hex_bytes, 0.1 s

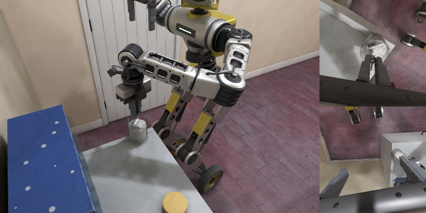R -63 276 814, 0 100 0, 61 0 -79, 110. L -83 517 616, 0 100 0, 72 0 70, 11. Camera 654, 0 63 78, 100 0 0

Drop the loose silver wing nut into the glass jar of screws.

800800800800800800000807804805800800800ED0
